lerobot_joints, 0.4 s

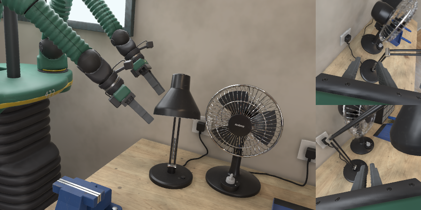R joints 24 37 40 108 41 -2 99, 644 -46 275, 64 37 -68, 60 -79 13, 12. L joints -29 17 -29 124 146 6 58, 591 190 304, 71 3 -70, 24 -95 19, 45. Torso joints 811. Base. Camera 1002 -926 635, -33 89 -31, 92 37 9
{"right_j1.pos": 23.7, "right_j2.pos": 36.8, "right_j3.pos": 39.8, "right_j4.pos": 107.9, "right_j5.pos": 40.9, "right_j6.pos": -2.2, "right_j7.pos": 99.1, "right_grip.pos": 11, "left_j1.pos": -28.5, "left_j2.pos": 17.1, "left_j3.pos": -28.8, "left_j4.pos": 124.2, "left_j5.pos": 145.8, "left_j6.pos": 5.8, "left_j7.pos": 58.2, "left_grip.pos": 41, "t1.pos": 810.8, "forward.pos": 0.0, "left.pos": 0.0, "turn_left.pos": 0.0}

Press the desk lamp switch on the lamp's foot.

{"right_j1.pos": 17.1, "right_j2.pos": 52.7, "right_j3.pos": 38.2, "right_j4.pos": 97.8, "right_j5.pos": 39.2, "right_j6.pos": -4.9, "right_j7.pos": 96.0, "right_grip.pos": 0, "left_j1.pos": -28.5, "left_j2.pos": 17.3, "left_j3.pos": -28.8, "left_j4.pos": 124.1, "left_j5.pos": 145.8, "left_j6.pos": 5.8, "left_j7.pos": 58.3, "left_grip.pos": 41, "t1.pos": 810.8, "forward.pos": -0.1, "left.pos": 0.0, "turn_left.pos": 0.0}
